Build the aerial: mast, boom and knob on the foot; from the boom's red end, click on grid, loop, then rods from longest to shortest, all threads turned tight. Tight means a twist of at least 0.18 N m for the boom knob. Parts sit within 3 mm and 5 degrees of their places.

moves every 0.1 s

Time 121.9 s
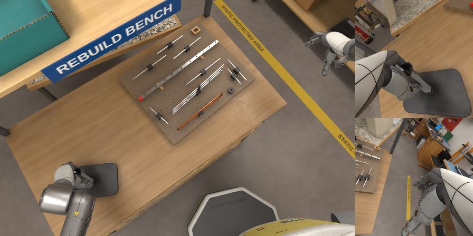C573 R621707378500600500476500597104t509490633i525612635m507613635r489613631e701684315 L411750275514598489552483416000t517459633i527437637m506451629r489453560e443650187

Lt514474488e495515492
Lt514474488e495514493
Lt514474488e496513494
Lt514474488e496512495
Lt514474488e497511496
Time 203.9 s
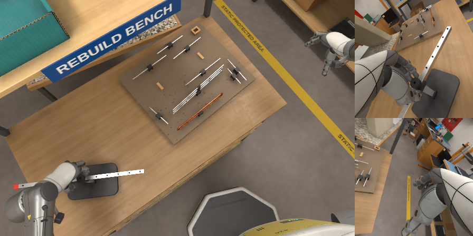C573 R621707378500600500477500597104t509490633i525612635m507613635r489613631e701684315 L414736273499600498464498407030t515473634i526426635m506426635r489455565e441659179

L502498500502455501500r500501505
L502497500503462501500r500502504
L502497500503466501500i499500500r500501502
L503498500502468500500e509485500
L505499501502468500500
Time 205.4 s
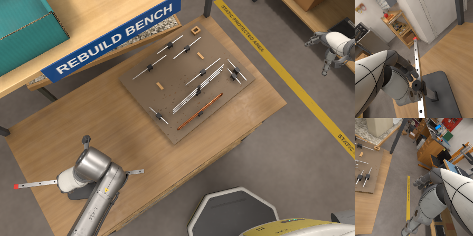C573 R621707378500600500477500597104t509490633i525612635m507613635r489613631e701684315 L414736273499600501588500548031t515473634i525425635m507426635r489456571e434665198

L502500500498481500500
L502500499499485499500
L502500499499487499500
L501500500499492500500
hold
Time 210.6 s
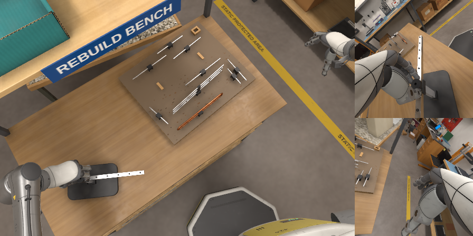C573 R621707378500600500477500597104t509490633i525612635m507613635r489613631e701684315 L415736274500600500414500449019t515469634i526433636m507434635r489453560e435663193

Lt500481494
L500499498500504500500t500481494
L500499498500515500500t500481494
L500498498499524500500t500481494
L499498499499518500500t500481494
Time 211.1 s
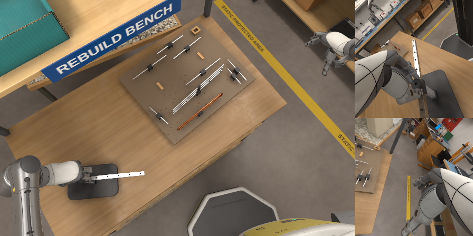C573 R621707378500600500477500597104t509490633i525612635m507613635r489613631e701684315 L415736274500600500405500469019t515468633i525432636m507435635r489453560e434664198

Lt500481494m500509496
L499499498500502501500t500482494i498517494
Lt500482494
Lt499482494
Lt499487496i498512496m500506497
Lt500496499i499503499m500502499
Lt500501500i499500500m500499500
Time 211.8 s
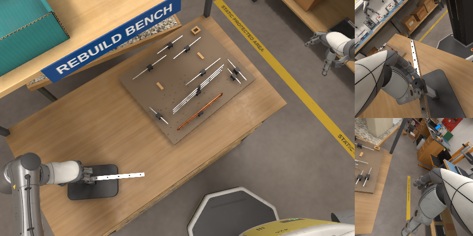C573 R621707378500600500477500597104t509490633i525612635m507613635r489613631e701684315 L414736274500600500404500471020t516468633i526430636m507434635r489453560e433665200

L500498498i500499500
Lt500501500
Lt500501500m500500499
Lt499504500i500498500m500497500
Lt499505500i499495499m500493500r500502503
Lt499503501i499495499m500492500r500501505
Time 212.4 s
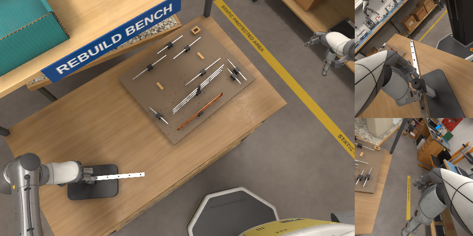C573 R621707378500600500476500597104t509490633i525612635m507613635r489613631e701684315 L414736274500600500404500471030t515473633i525426636m507427635r489454562e433665199

L501499499i500498499r500501506
L501497500m500499501r500501506
L501491500i500501500m500501500r500501505
L502483500i500501500r500502504
L505475504500497500500m500501500
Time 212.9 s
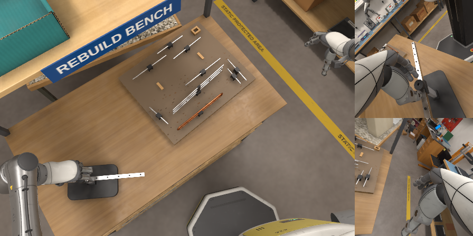C573 R621707378500600500477500597104t509490633i525612635m507613635r489613631e701684315 L414732274500600500404500471032t515474634i525425635m507425635r489456570e434664199

L510473510500494500500
L517481519500490500500r500500501
L523492528500486500500
L528500534500482500500
L530503536500481500500
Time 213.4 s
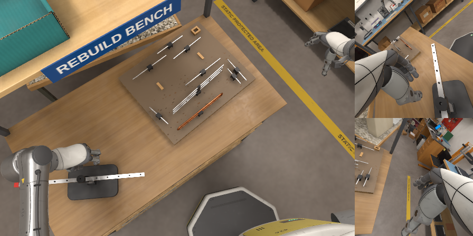C573 R621707378500600500477500597104t509490633i525612635m507613635r489613631e701684315 L424726287499600499414499449032t515474634i526425635m507425635r489457571e434663199

L532504536501481500500
L533504536502480500500
L533505535502480500500
L533505535501480500500
L534505534501480500500
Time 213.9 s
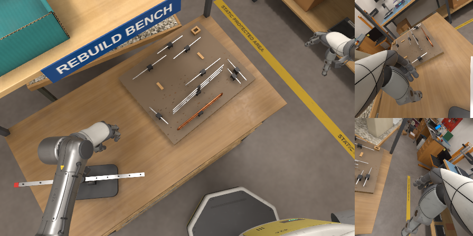C573 R621707378500600500477500597104t509490633i525612635m507613635r489613631e701684315 L439729304500600498434498425032t515474634i526425635m507425635r489457572e433664203

L535505534502480500500
L535505533502480500500e498502520
L536505533501481500500
L536504533501481500500
L537506532502481500500
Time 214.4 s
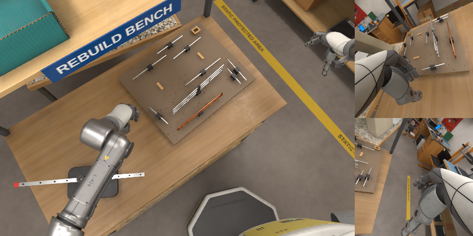C573 R621707378500600500477500597104t509490633i525612635m507613635r489613631e701684315 L458732324500600498467498405032t515474634i526425635m507425635r489457572e432666214

L537505531502480500500
L538505530502480500500
L538505530501480501500
L538506530501481501500
L538506530501481500500
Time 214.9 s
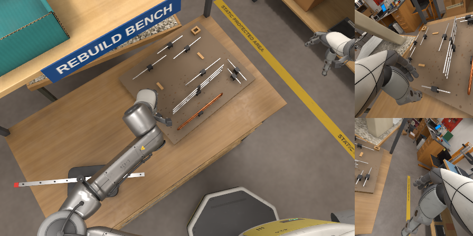C573 R621707378500600500477500597104t509490633i525612635m507613635r489613631e701684315 L477734340500600499502499400032t515474634i526425635m507425635r489457572e432671235

L538506529501480500500e514511555
L539505528501480501500
L540505528501481501500
L540506527501481501500
L540506526500480501500
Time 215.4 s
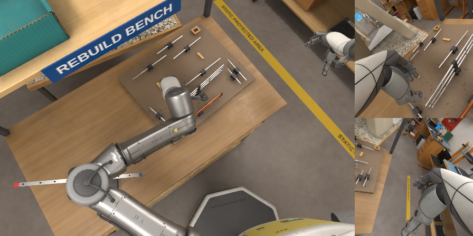C573 R622707378500600500477500597104t509490633i525612635m507613635r489613631e701684315 L497738355500600500537500407032t515474634i526425635m507425635r489457572e442677263

L541505526500480501500e539506556
L541505526501481500500
L541505524501481501500
L538505521500482501500
L530503517500486501500
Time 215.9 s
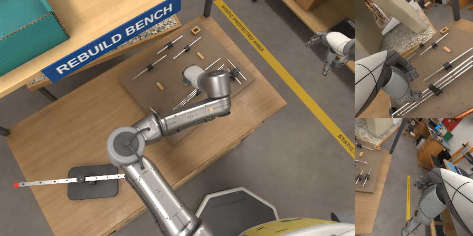C573 R622707378500600500477500597104t509490633i525612635m507613635r489613631e701684315 L518740368500600500566500424032t515474634i526425635m507425635r489457572e463680289

L520502511500491500500
L509501504501496500500
hold
L499499498
L499499499500500500500
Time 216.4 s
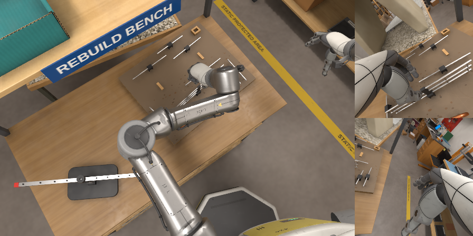C573 R622707378500600500476500597104t509490633i525612635m507613635r489613631e701684315 L521741370500600500570500428032t515474634i526425635m507425635r489457572e470682294

L500499499
L500501499
L498509499e502504502
L497517499e500507501
L498520499500500500500
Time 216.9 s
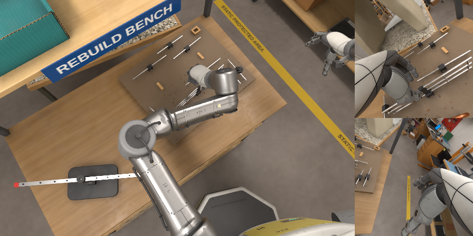C573 R622707378500600500477500597104t509490633i525612635m507613635r489613631e701684315 L521746370500600500570500428032t515474634i526425635m507425635r489457572e470683294

L499520499
L499516499
L499512498
L499505498
L499501499
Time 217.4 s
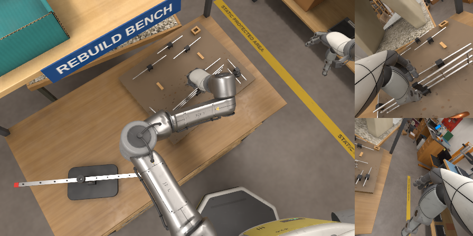C573 R622707378500600500477500597104t509490633i525612635m507613635r489613631e701684315 L521752370500600500570500428032t515474634i526425635m507425635r489457572e470687295

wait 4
L499499498
L498499498
hold
hold
Lt500499500m500501500
Lt501496500i500504500m500504500
Lt501495500i500505500m500505500
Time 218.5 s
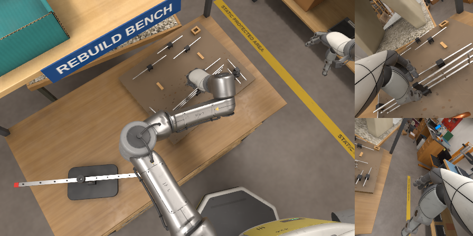C573 R622707378500600500477500597104t509490633i525612635m507613635r489613631e701684315 L521752370500600500570500428030t515472634i526426635m507427635r489457572e470687294

Lt501495500i500505500m500505500
Lt501495500i500505500m500505500
Lt501496500i500505500m500505500
Lt501496500i500505500m500506500
Lt501496500i500505500m500506500
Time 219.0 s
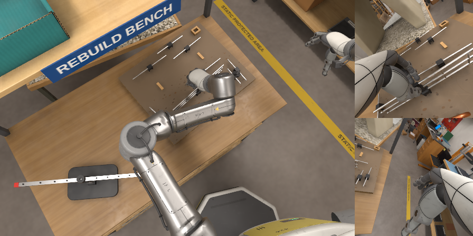C573 R622707378500600500477500597104t509490633i525612635m507613635r489613631e701684315 L521752370500600500570500428014t516465634i526434635m507435636r489457572e470687294

Lt501496500i500505500m500506500
Lt501496500i500505500m500506500
Lt501496500i500505500m500506500
Lt500501500i500506500m500501499
Lt500497499i500501499m500502498
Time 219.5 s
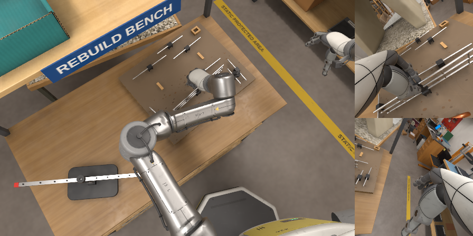C573 R622707378500600500477500597104t509490633i525612635m507613635r489613631e701684315 L521752370500600500570500428005t516462635i526441636m507441637r489457572e470687294

Lt501487496i499504498m499506497r500500498
Lt503477492i498507496m499510496r500500497
Lt503477491i498509496m499511495r500500497
Lt502478492i497510496r500500497
L499496499t502478492m499512494r500500497
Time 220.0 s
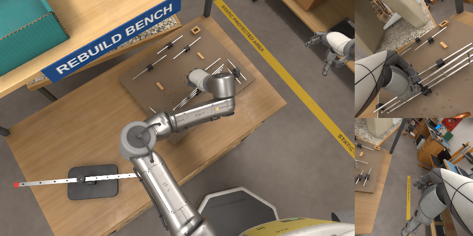C573 R622707378500600500477500597104t509490633i525612635m507613635r489613631e701684315 L520752370500600500570500428002t517460634i526441635m507442636r489457568e470687294

L499491498t502478491r500500497
L497482495500501500500t502477491i498511496r500500497
L493474491500504500500t502477491r500499497
L485473482500510500500t502476490m498513493r500499497
L475478472500515500500t502476490i497511495r500499497e464483468
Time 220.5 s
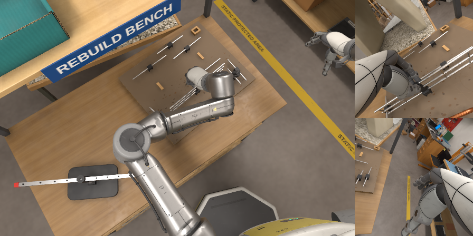C573 R622707378500600500476500597104t509490633i525612635m507613635r489613631e701684315 L519745368500600500567500426002t517460634i526442635m508442636r489456564e465682290

L469484465500518500500t502476490r500499498
L467487463500519499500t502476490r500499498
L467488464499520499500t502476490r500498499
L467489465499520500500t502476490
L466489465499520500500t502476490
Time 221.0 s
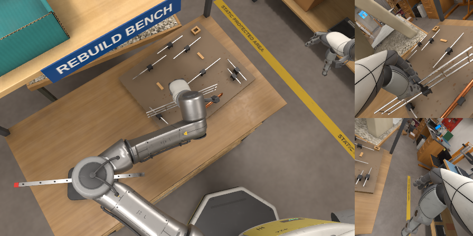C573 R622707378500600500477500597104t509490633i525612635m507613635r489613631e701684315 L501737349499600500536501407002t517460634i525441635m507442636r489453560e443676265

L466489465499520499500t502476491e473487441
L465488465500520499500t502477491e477484437
L465489466500520500500t502476490
L465489467500520500500t502476490
L465489467499520499500t502476491
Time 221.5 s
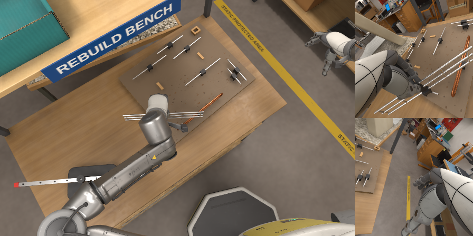C573 R621707378500600500477500597104t509490633i525612635m507613635r489613631e701684315 L484731332499600501500501400002t517460634i525441635m507442636r489453560e432669233

L464488468499520499500t502476491
L463488468500520499500t502476491
L463488469500520500500t502476490
L463488470499520500500t502476490
L463488471499520500500t502476490
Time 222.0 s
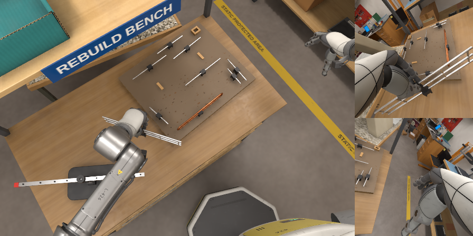C573 R621707378500600500477500597104t509490633i525612635m507613635r489613631e701684315 L465726315499600501465500406002t517460634i525441635m507442636r489453560e433664207

L463488471499520500500t501476490
L462488471499520500500t501477490
L462488471499520499500t501477490
L462488472499520499500t501477491
L462488472499520500500t501476491i498511496
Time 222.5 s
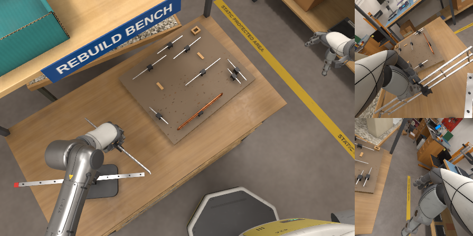C573 R621707378500600500476500597104t509490633i525612635m507613635r489613631e701684315 L445720301500600501434501425002t517460634i525441635m507442636r489453560e435662197

L462488473499520500500t501476491
L461488473499520500500t501476491
L460488474499520500500t501476490
L460489474499520500500t501476490
L460490475499520500500t501476490
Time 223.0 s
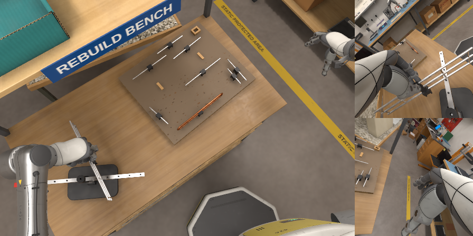C573 R621707378500600500477500597104t509490633i525612635m507613635r489613631e701684315 L427715288500600502414501449002t517460634i526441635m507442636r489453560e434662198

L459490475498520500500t501477490
L459491476498521501500t501477490
L461493477499520501500t501477490e496502529
L467494480499517501500t501477491e497501527
L476494485498512501500t501477491
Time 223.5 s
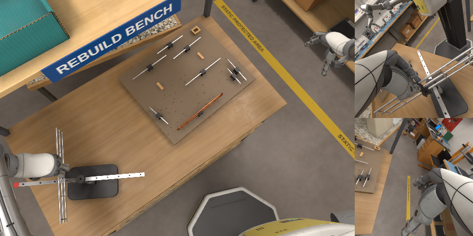C573 R621707378500600500477500597104t509490633i525612635m507613635r489613631e701684315 L406711276501600502402501483002t517460634i526441635m507442636r489453560e433663209

L486497491498507501500t501477491
L495498496t501477491
Lt501476491
Lt501476491
Lt501476491
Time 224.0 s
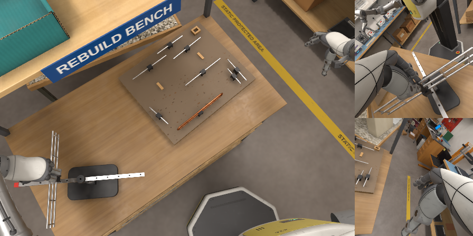C573 R621707378500600500477500597104t509490633i525612635m507613635r489613631e701684315 L400710273500600500400500491002t517460634i526441635m507442636r489453560e432663212

Lt501476490
Lt501476490
L503499500t500476490
Lt500477490
Lt500477490
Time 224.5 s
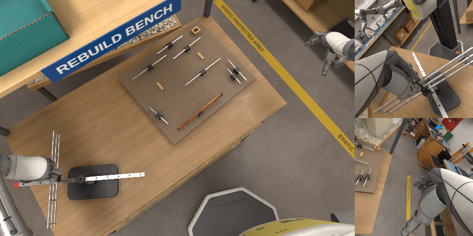C573 R621707378500600500477500597104t509490633i525612635m507613635r489613631e701684315 L401710273500600500400500491002t517460634i526441635m507442636r489453560e432663212

Lt500477491
Lt500477491
Lt500477491 B500501500
Lt500477491 B501510500
Lt500477491m498512494 B504525501
Lt500477491 B506540501
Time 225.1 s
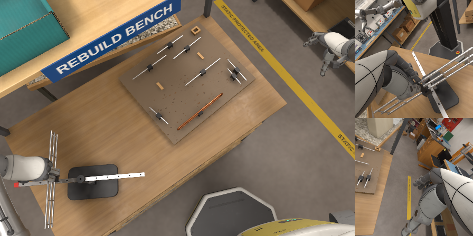C573 R618707378499600500476500597104t509490633i525612635m507613635r489613631e696684315 L398709273499600500400499491002t517460634i526441635m507442636r489453560e428663211

Lt500477491 B508550501
Lt500477490 B508555501
Lt500477490 B508554501
Lt500477490 B507546501
Lt500477491 B505533501
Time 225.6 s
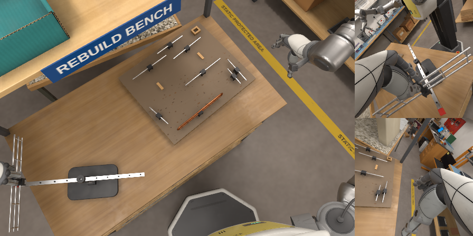C573 R591707375501600500476500597104t509490633i525612635m507613635r489613631e669684313 L371711270501600500400501491002t517460634i526441636m505443635r489453560e401663208

Lt499477491 B502516501
Lt499477491
Lt499477491
Lt499477491
Lt499477491
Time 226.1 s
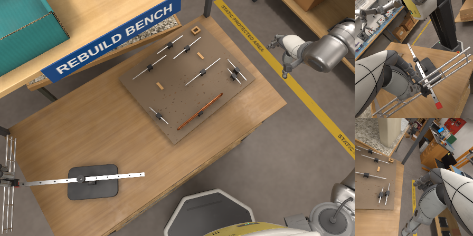C573 R586707375500600500476500597104t509490633i525612635m507613635r489613631e666684312 L366710269500600500400500491002t517460634i526441636m505443635r489453560e397663207

Lt499477491
Lt499477491
Lt498477491
Lt498477491
Lt498477491
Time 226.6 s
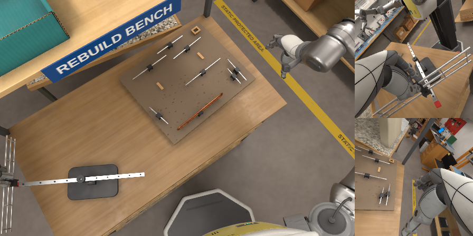C573 R585707375500600500476500597104t509490633i525612635m507613635r489613631e665684312 L365710269500600500400500491002t517460634i526441636m505443635r489453560e397663207

Lt498477491
L500501499t498477491
L500505499t498477491m501510495
L499510499t498477491
L499514500t497477491
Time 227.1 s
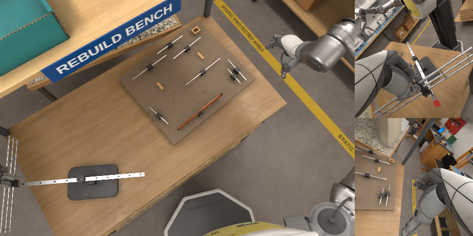C573 R585707375500600500476500597104t509490633i525612635m507613635r489613631e665684312 L365713269500600500400500491002t517460634i526442635m507442636r489453560e397664208

L499515500t497477491
L500514500t497477491m498511494
L501510499t497477491
L501504499t497477491
L501500498t497477491
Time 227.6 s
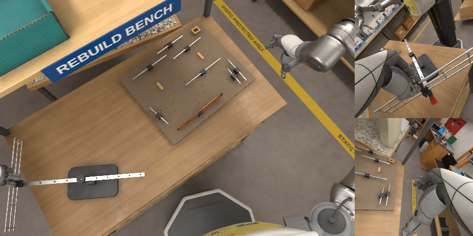C573 R585707375500600500476500597104t509490633i525612635m507613635r489613631e665684312 L364720269500600500400500491002t517460634i526442635m506442636r489453560e397666208

Lt497477491
Lt497477491
L502498499500501499500t497477491
L502499500501501496500t497477491
L501500500501501495500t497477491
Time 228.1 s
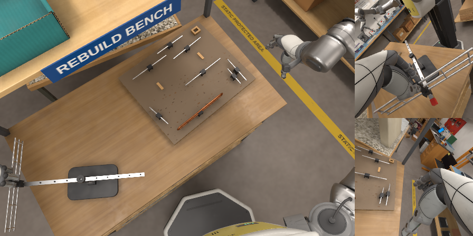C573 R585707375500600500476500597104t509490633i525612635m507613635r489613631e665684312 L364720269503600500400503491002t517460634i526442635m506443636r489453560e397666209

L501501499t497477491
L501502499t497477491
L502503499t497477491i498511495
L502505499t496477491
L501506499t496477491
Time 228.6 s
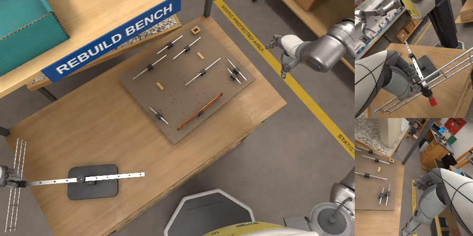C573 R585707375500600500476500597104t509490633i525612635m507613635r489613631e665684312 L364723269505600501400505492002t517460634i526442635m506443636r489453560e396667210

L501506499500500500500t496477491
L501506500t496477491
L502506499t496477491
L501508499t496477491
L500510499t496477491
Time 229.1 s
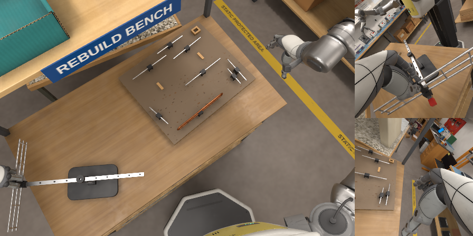C573 R586707375500600500476500597104t509490633i525612635m507613635r489613631e665684312 L365725269505600501400505492001t517460634i527442635m506443635r489453560e396668211

Lt496477491
L500505500t503476491m499512494
L501501500t503476491
L501497499t503476491
L501494499t502476491
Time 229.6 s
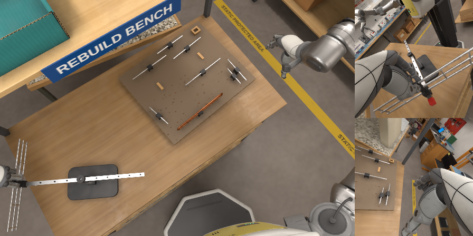C573 R585707375500600500476500597104t509490633i525612635m507613635r489613631e665684312 L364724269505600501400505492001t517460634i527442635m505442636r489453560e396668211

L501494499t502477491
L501494499t502477490
Lt502477490
Lt502477491
Lt502477491i496512495
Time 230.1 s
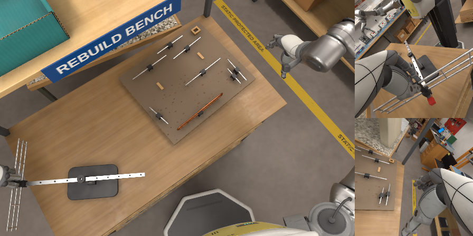C573 R585707375500600500476500597104t509490633i525612635m507613635r489613631e665684312 L364724269506600501400506492002t517460634i527441635m505442636r489453560e396667210

Lt502477491
L501498499t501486495i498507497m500508496
L501500499t500498499i501501500m500502499
L502500499t500501500i501499500m500499500
Li501499500
L502497499i500498500m500499500
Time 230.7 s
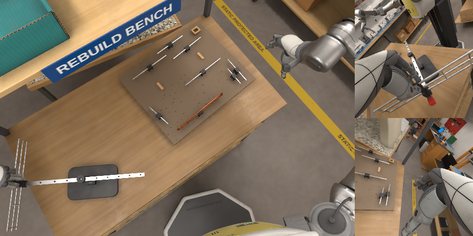C573 R585707375500600500476500597104t509490633i525612635m507613635r489613631e665684312 L364724269505600501400505492006t516463635i527441635m505441636r489453560e396667210

L501493499t500499499m500498500
L501487499t500502499i500495500m500496500
L502482499t499507499i500492500m500490500r500502504
L504478500t498509500i500491500m501489500r500503507
L508475503500501500500t499505500i499493500r500503507
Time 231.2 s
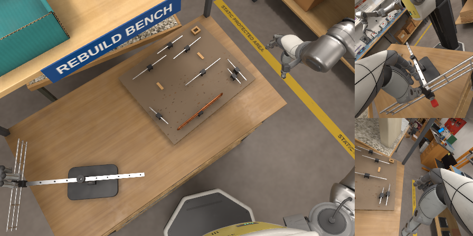C573 R585707375500600500476500597104t509490633i525612635m507613635r489613631e665684312 L364719269505600501400505492016t516467634i527434635m505434636r489455563e397666210

L517477507500503500500r500501506
L529488513500505500500m501499499r500500504
L540499518500507500500
L547507521500508500500m501500500e501496501
L549511523500508500500r500500501
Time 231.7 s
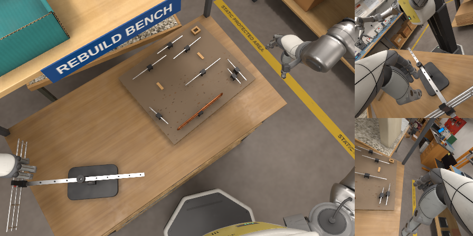C573 R585707375500600500476500597104t509490633i525612635m507613635r489613631e665684312 L377713275505600500400505500025t515470634i526429635m507429635r489456571e397664208

L551512523500508500500
L551513523500508500500t500500501
L551513523501508500500
L550513523501508499500
L550513523501508499500
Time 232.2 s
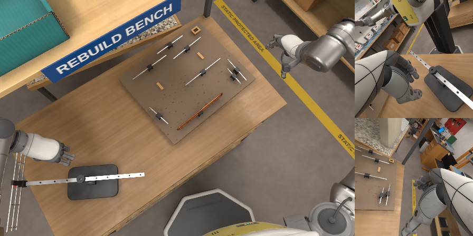C573 R585707375500600500476500597104t509490633i525612635m507613635r489613631e665684312 L405720289503600499401503516025t515470635i526429635m507429636r489456571e397664214

L551513524500509500500e502500529
L551513524500509500500
L551513523501508500500
L550514522501508499500
L550513523501508499500
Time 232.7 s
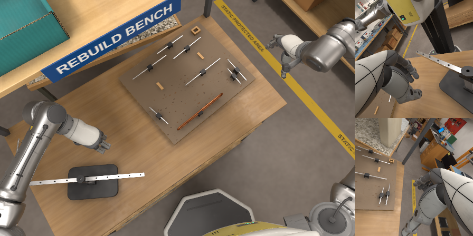C573 R585707375500600500476500597104t509490633i525612635m507613635r489613631e665684312 L431727302502600498405503531025t515470635i526429635m507429636r489456571e398666229

L550514523501508500500e509506542
L550514523501508500500e512505543
L551513523501509500500e515506546
L550512523501509500500e517509546
L550513523501508500500e520509546
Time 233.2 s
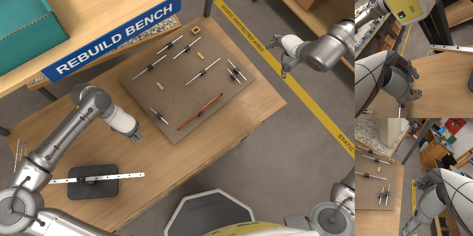C573 R586707375500600500476500597104t509490633i525612635m507613635r489613631e665684312 L457735314501600498411502546025t515470635i526429635m507429636r489456571e405669251

L549514523501508500500e523511546
L550513523501508500500e526512546
L550513523501508500500e529513545
L549513523501508499500e533513545
L549513523501508499500e536511542
